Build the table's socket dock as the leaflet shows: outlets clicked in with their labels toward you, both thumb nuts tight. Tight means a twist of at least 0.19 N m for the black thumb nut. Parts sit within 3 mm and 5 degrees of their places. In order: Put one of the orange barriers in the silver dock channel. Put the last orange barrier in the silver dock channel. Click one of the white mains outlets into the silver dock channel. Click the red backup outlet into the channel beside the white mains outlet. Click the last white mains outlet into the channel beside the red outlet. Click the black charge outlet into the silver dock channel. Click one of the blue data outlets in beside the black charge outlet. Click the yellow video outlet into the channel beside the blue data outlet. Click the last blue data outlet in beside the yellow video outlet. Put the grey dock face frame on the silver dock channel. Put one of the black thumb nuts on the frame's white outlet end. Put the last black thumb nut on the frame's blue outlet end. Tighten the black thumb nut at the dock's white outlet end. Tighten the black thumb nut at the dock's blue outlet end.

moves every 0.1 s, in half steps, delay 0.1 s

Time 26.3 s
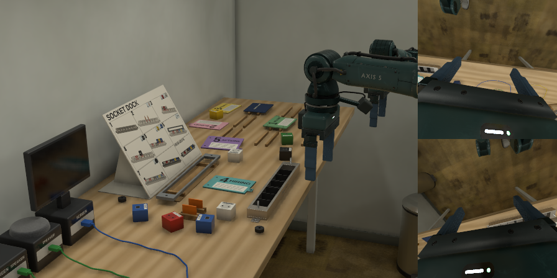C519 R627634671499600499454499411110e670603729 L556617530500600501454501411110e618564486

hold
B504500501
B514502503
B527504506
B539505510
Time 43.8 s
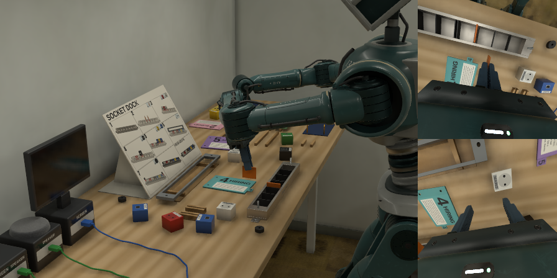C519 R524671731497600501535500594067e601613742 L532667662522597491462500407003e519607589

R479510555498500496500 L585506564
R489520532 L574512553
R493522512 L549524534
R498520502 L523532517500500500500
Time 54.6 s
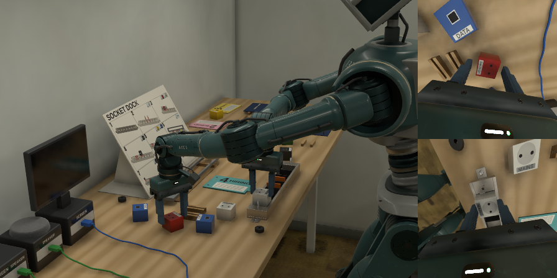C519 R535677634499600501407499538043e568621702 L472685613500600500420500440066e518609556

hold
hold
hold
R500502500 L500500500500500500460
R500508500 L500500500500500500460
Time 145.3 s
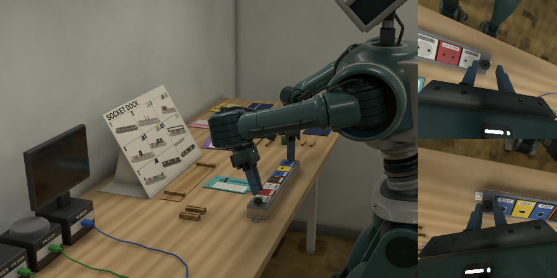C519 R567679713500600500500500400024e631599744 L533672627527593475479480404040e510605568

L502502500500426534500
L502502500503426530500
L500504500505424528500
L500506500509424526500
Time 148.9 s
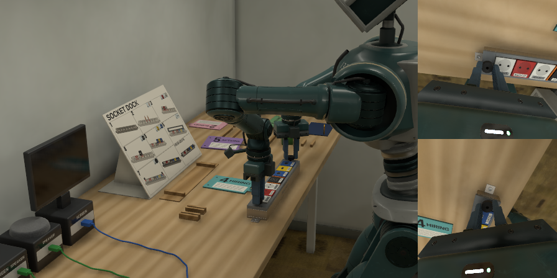C519 R567679713500600501600500504024e633603743 L533679626500600500555500583024e508586566

R498500500500616500500 L500498502500616500500e502482510
R498500500500608500500 L500498502502608500500
R498500500502566502500 L500498502502568500500
R500500500502522502500 L502498502500524500500
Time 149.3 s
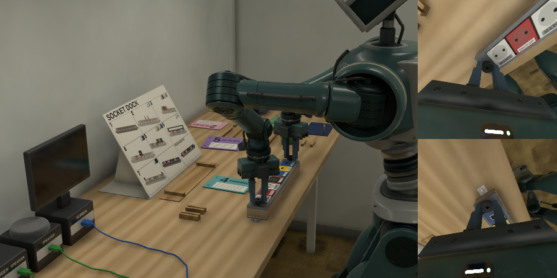C519 R567679713501600500572499430024e633604743 L533679626500600500598500517024e509583568

R500500500500504500500 L502498502500504500500
hold
hold
R500500500500476500515 L500498502502478500514
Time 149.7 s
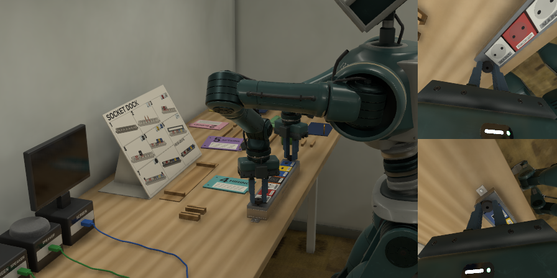C519 R567679713501600500569500427024e633604743 L533679626500600500599500513024e509583568

R500500500500450500513 L500498502502452500513
R500500500498422500500 L500500500500426500500
R500500500498400500500e498492502 L500502500500406500500e498508496
R500500500498392500500 L500502500500396500500
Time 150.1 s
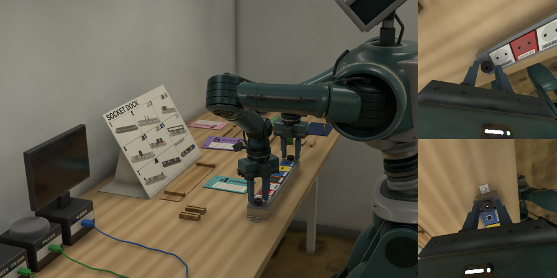C519 R567679713501600500594500465037e633604743 L533679627500600500585500553037e509584567

R500500500498390500500 L500500498500396500500
R500500500500390500500 L500500498500396500500e498510490
R500500500500390500500 L500500500500396500500
R500500500498388500500 L500500500500396500500
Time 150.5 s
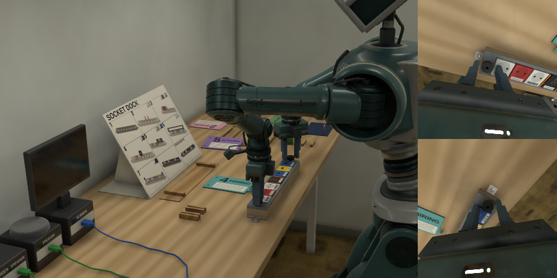C519 R567679713500600501589499547037e633603743 L533679626500600500522500598037e508587565

R500500500498388500500e498490502 L500500500500396500500e498510494
R500500500498390500500 L500500500500396500500
R500500500498390500500 L500500500500396500500
R500502500498390500500 L500500500500394500500e500514494
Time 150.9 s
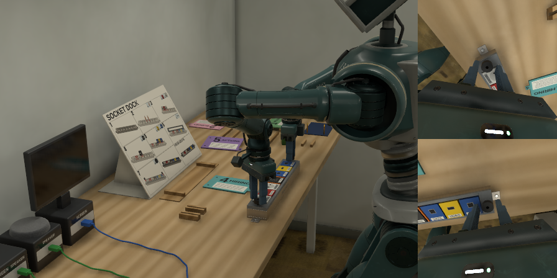C519 R567679713500600500524500597037e632602743 L533679627500600500445500584037e508589564

R500500500500390500500 L500500500500396500500
R500500500500388500500 L500500500500396500500
R500500500498388500500 L500502498500396500500e500514492
R500500500498390500500 L500500500500396500500
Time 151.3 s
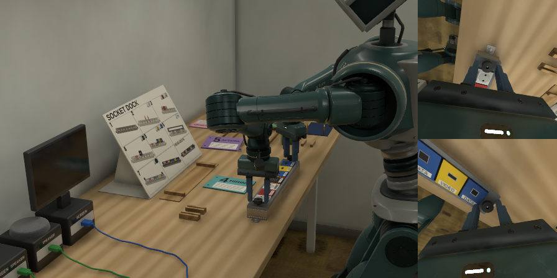C519 R567679713501600501442500582037e632601743 L533679627500600500402500519037e508593562

R500500500498390500500 L500500500500396500500
R500500500498390500500 L500500500500396500500e500512492
R500500500498390500500e496490502 L500500500500396500500
R500500500500388500500 L500500500500396500500
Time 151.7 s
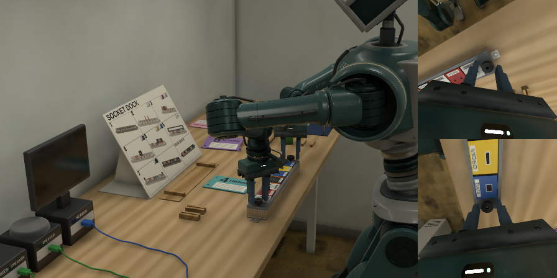C519 R567679713500600500401500512037e632601743 L533679627500600500418500443037e508596561

R500500500500388500500 L500500500500396500500
R502500500498390500500 L500500500500396500500
R500500500498390500500 L500500500500396500500e502516492
R500500500498390500500 L500502500500396500500
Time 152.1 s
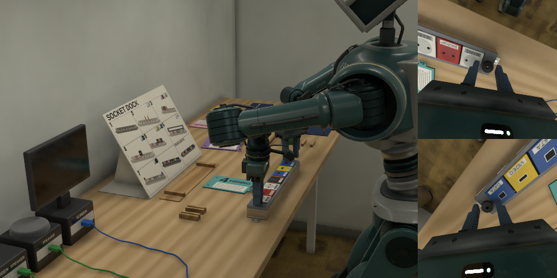C519 R567679713500600500426500433037e631600743 L533679627500600500483500401037e509601559

R500500500498390500500 L500500500500396500500
R500500500500388500500 L500500500500396502500e502516492
R500500500500396500500 L500500500500402502500
R500500500500436498500 L500500500500440500500
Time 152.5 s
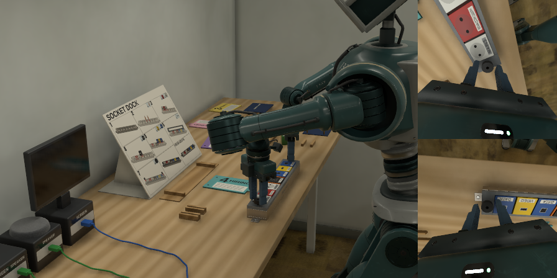C519 R567679713500600500501500400037e631599744 L533679627500600500558500419037e510604557

L500500500500480500500
R500500500500498500500
hold
R500500500500504500464 L500500500500504500464
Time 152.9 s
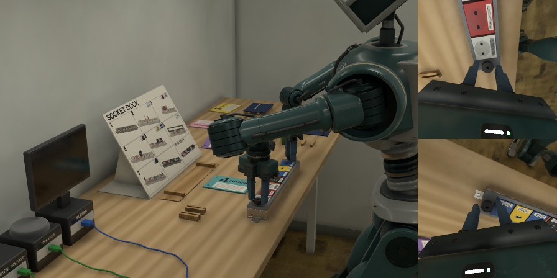C519 R567679713501600500519500402037e631599744 L533679627500600500572500430037e510606557

R500500500500524500500 L500500500500524500500
R500500500500548500500e498496500 L500500500500548500500
R500500500500578500500 L500500500502580500500
R500500500502604500500 L500500500500604500500e496478508
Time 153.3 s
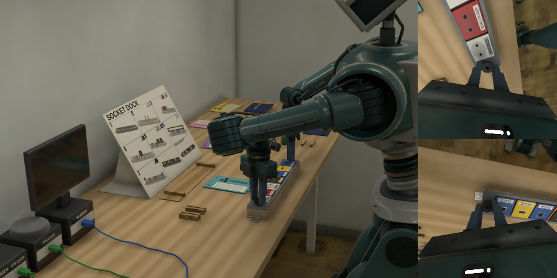C519 R567679713501600500493500400024e631599744 L533679627500600500551500414025e510605557

R500500500502614500500 L500500500500614500500
R500500500502616500500 L500500500500616500500e496476508
R500500500502618500500 L500500500500616500500
R500500500502618500500 L500500500500616500500
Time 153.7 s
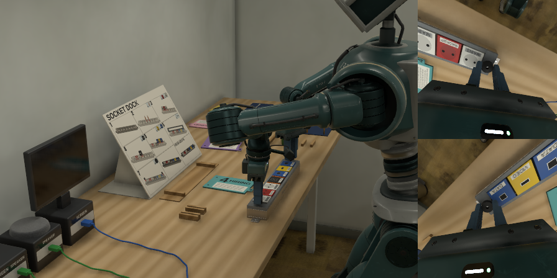C519 R567679713500600500419500441023e631600743 L533679627500600500467500406025e509600559

R500500500504616500500e496500500 L500500500500616500500e498476510
R500500500504616498500 L500500500500618500500
R500500500502616498500 L500500500500618500500
R500500500502616500500 L500500500498616500500
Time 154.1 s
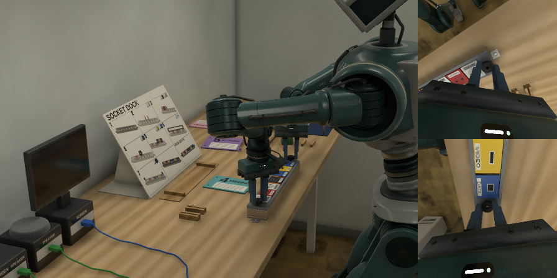C519 R567679713500600500403500526023e632600743 L533679627500600501406500466025e508596560

R500500500502616498500 L500500502498616500500e499480516
R500500500502616498500 L500500502500616500500
R500500500502616500500 L500500502500616500500
R498500500502618500500 L500500502500616500500e499482512
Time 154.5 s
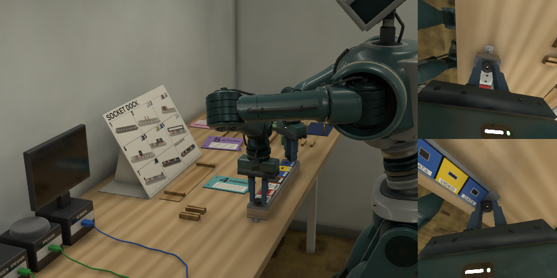C519 R567679713500600500459500591023e632601743 L533679626500600500414500552025e508592562

R498500500502618500500 L500500502500618500500
R498500500502616500500e498502500 L500500502500618500500
R500500500502616500500 L500500502500616498500
R500500500504616500500 L500500502500616500500e501484512
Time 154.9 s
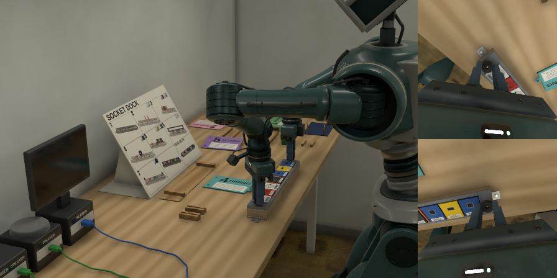C519 R567679713500600500545500589023e632602743 L533679626500600500487500599025e508589564

R500500500504616500500 L500500502500616500500
R498500500502616500500 L500500502500616500500
R498500500502616498500e496500500 L500500502500618500500e503484512
R500500500502618498500 L500500502500618500500
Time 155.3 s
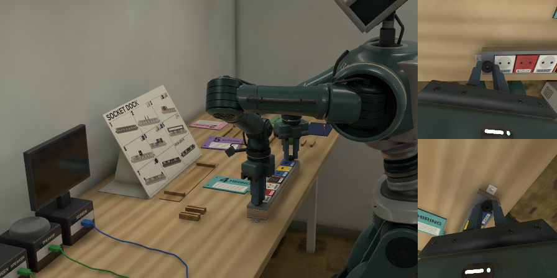C519 R567679713500600500598500521023e633603743 L533679626500600500568500573025e508586566

R500500500502618498500 L502500502500616500500
R500500500502608498500 L502500502500608500500e502488510
R500500500502566498500 L502500502500568500500
R500500500502524500500
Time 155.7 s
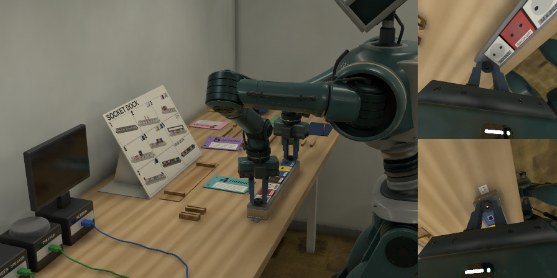C519 R567679713500600500582500443023e633604743 L533679626500600500600500500025e509583568

R500500500500504500500
L502500502502500500500
hold
hold
R500500500500476500515 L502500502500476500514
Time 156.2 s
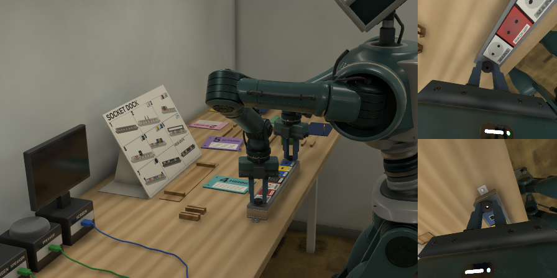C519 R567679713500600500580500440023e633604743 L533679626500600500600500496025e509582568

R500500500500448500513 L502500502500448500511
R500500500500420500500 L500500500500418500500
R500500500498396498500 L498500500502396500500e498506490
R500500500498386498500 L498500500500386500500
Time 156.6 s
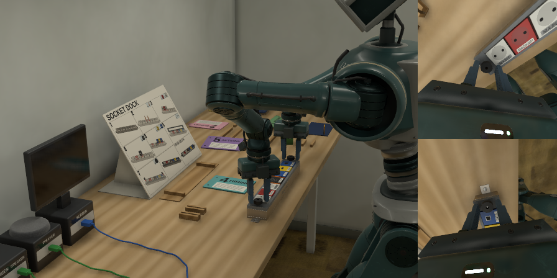C519 R567679713500600500596500472036e633604743 L534679627500600500595500532036e509584568

R500500500498384500500 L500500500500384500500
R500500500498384500500e498492502 L500500500500384500500
R500498500498384500500 L500500498500384500500
R500498500498384500500 L500500500500382500500e500508498
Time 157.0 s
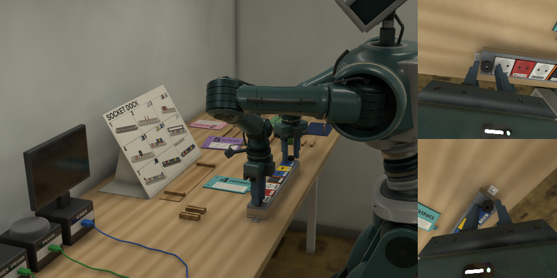C519 R567679713501600500583499556036e632603743 L533679627500600501536499593036e508586565

R500500500498384500500 L502500500500382500500
R500502500498382502500 L500500500500384500500
R500502500498382502500 L500502500500384500500
R500500500500384500500 L500500500500384500500e500516494
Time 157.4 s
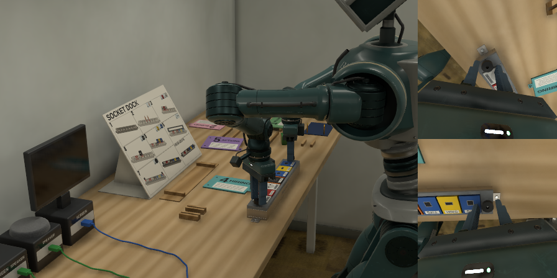C519 R567679713500600500508500600036e632602743 L533679627500600501450500587036e508589564

R500498500500384500500e494490502 L498500500500384500500
R500498500498384500500 L500500500500384500500
R500500500498384500500 L500500498500384500500
R500502500498384500500 L500500500500384500500e500514492
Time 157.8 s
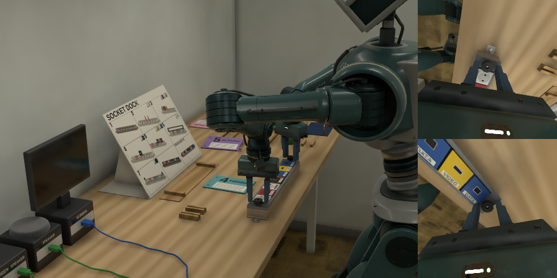C519 R567679713500600500428500569036e632601743 L533679627500600500401500516036e508593562

R500500500498384500500 L500500500500382500500
R500500500498384500500 L500500500500382500500
R500500500500384500500 L500502498500384500500e502520492
R500500500500384500500 L500500500502384500500
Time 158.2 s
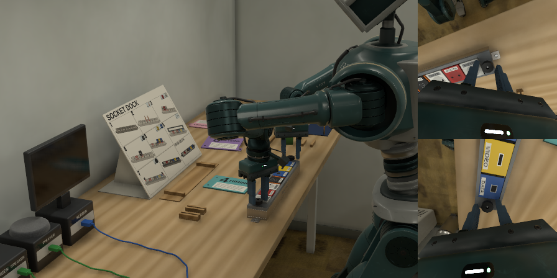C519 R567679713500600500401500487036e632600743 L533679627500600500426500433036e509598560

R500500500498382500500 L500500500502384500500
R500500500498382500500e496492502 L500500500500384500500e502516490
R500500500498384500500 L500500500500384500500
R500498500500384500500 L500500502500384500500
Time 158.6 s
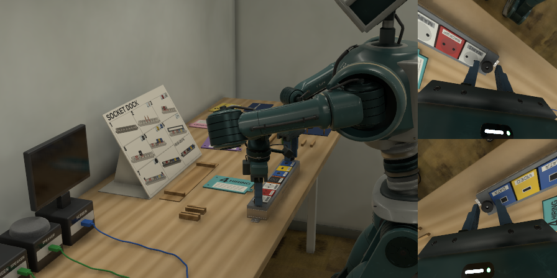C519 R567679713500600500448500415036e631599744 L533679626500600500505500400036e509602558

R500500500500392500500 L500500500500392500500e504520494
R500500500500434498500 L500500500500432500500
R500500500500476498500
R500500500500496500500
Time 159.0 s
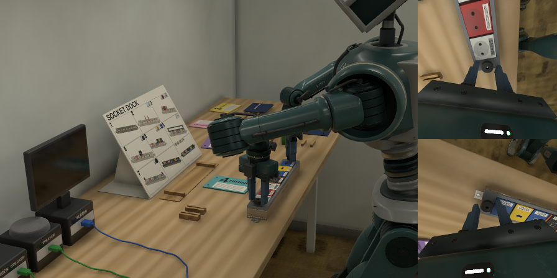C519 R567679713500600500518500402036e631599744 L533679627500600500571500429036e510606557

hold
R500500500500504500464 L500500500500504500465
R500500500500524500500 L500500500500524500500
R500500500500550500500 L500500500500548500500
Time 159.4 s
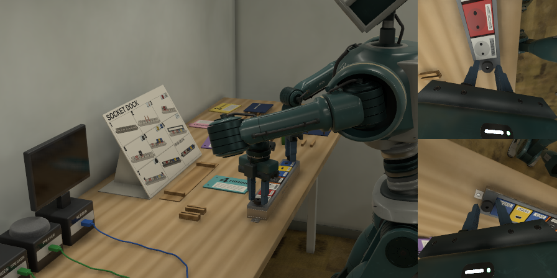C519 R567679713500600500519500402035e631599744 L533679627500600500571500429031e510606557

R500500500500580500500 L500500500500578500500e496480506
R500500500502604500500 L500500500500604500500
R500500500502614500500 L500500500500616500500
R500500498502616500500 L500500500500616500500e496478506
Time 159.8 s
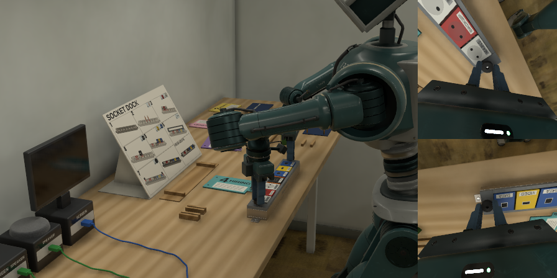C519 R566679713500600500462500407024e631599743 L533679627500600500522500402025e509602558

R500500498502616500500e496498500 L500500500500616500500
R500500498502616500500 L500500500500616500500
R500500498500616500500 L500500500500616500500
R500500498500616500500 L500500502500618500500e498482508
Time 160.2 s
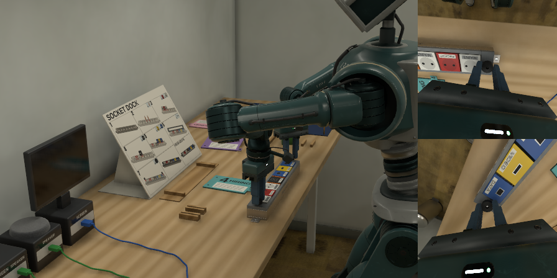C519 R567679713500600501404500471024e631600743 L533679627500600500438500421025e509598560

R500500498500616500500 L500500502500618500500
R500500498502616500500 L500500502500616500500e499480514
R498500498502616500500 L500500502500616500500
R498500498502616500500 L500500502500616500500
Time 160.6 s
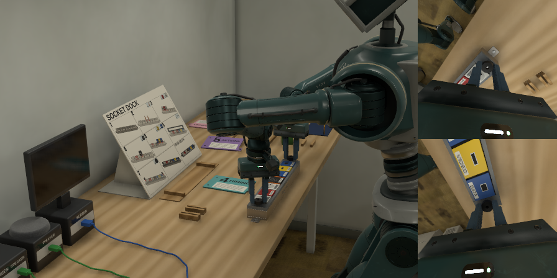C519 R567679713501600500417500556024e632601743 L533679626500600500400500499025e508594561

R498500498502618502500 L500500502500616500500e499478514
R498500500502618502500e500500500 L500500502500616500500
R498500500502616500500 L500500502500618500500
R498500500502616500500 L500500502500618500500
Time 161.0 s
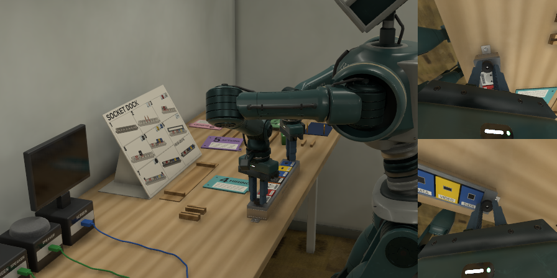C519 R567679713500600500492500600023e632602743 L533679626500600500436500577025e508590564

R498500500504616500500 L502500502500616500500
R498500500504616500500 L502500502500616500500e501482514
R498500500502616500500 L502500502500616500500
R498500500502616500500 L502500502500616500500
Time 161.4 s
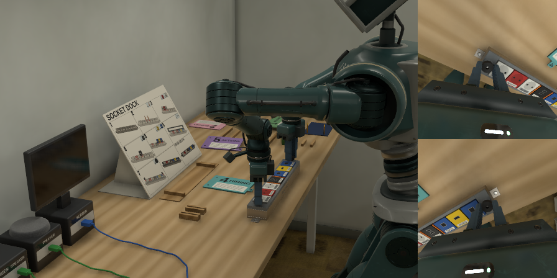C519 R567679713500600500572500570023e633603743 L533679626500600500519500598025e508587565

R498500500502616500500 L502500502500618500500
R498500500502616498500e496500500 L502500502500618500500e503484512
R500500502502618498500 L502500502500616500500
R500500502502610500500 L502500502500608500500
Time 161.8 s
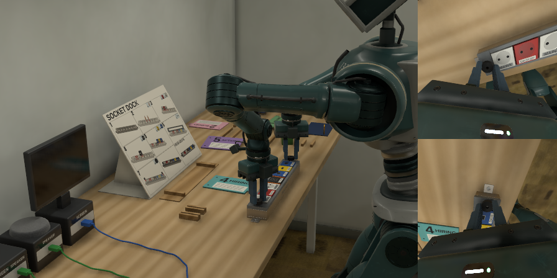C519 R567679713500600500599500488023e633603743 L533679626500600500589500546025e509584567

R500500500502568500500 L502500502500568500500
hold
hold
R500500500500500500500 L502500502500500500500
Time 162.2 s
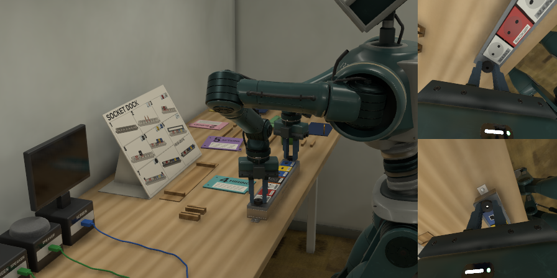C519 R567679713500600500580500440023e633604743 L533679626500600500600500496025e509583568

hold
hold
R500500500500476500515 L502500502502476500514
R500500500500448500513 L502500502502448500511e500500498
R500500500500420500500 L500500500500418500500
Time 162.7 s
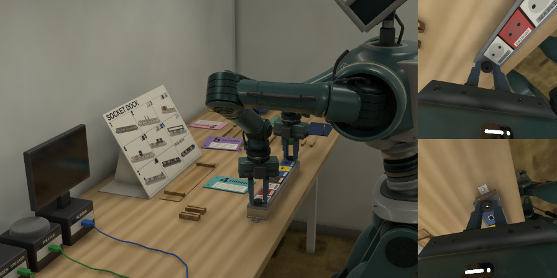C519 R567679713500600500587500451029e633604743 L534679627501600501600499508033e509583568

R500500500498396500500 L498500500498396500500
R500500500498386500500e496488502 L500500500498386500500
R500500500500384500500 L500500500500384502500
R500498502500384500500 L500500500500382502500e498512492
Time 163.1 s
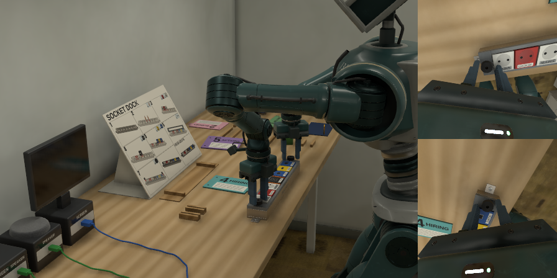C519 R567679713500600500596500526036e633603743 L533679627500600500565500576036e509585567

R500500500498384500500 L500500500500382500500
R500500500498384500500 L498500500500384500500e498510490
R500500500498384500500 L500502500500384500500
R500500500500384500500 L500500500500384500500
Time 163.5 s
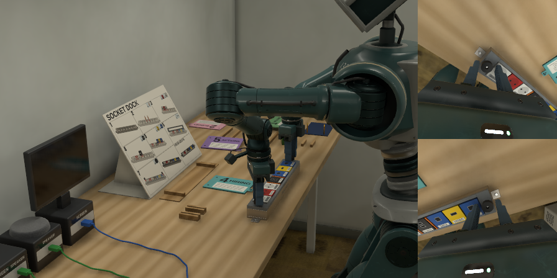C519 R567679713500600500540500592036e632602743 L533679627500600500481500598036e508588565

R500500500500384500500 L500500498500384500500e500514494
R500500500498384500500 L500500498500384500500
R500500500498384500500 L500500500500382500500
R500500500498382500500e496492502 L500500502500382500500e502516490
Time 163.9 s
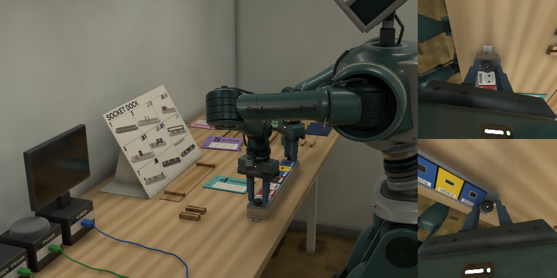C519 R567679713500600500455500589036e632602743 L533679626500600500412500547036e508591563

R500500500498382500500 L500502500500384500500
R500500500500384500500 L500500500500384500500
R500500500500384500500 L500500498500384500500e502516494
R500498500498384500500 L500500500500384500500
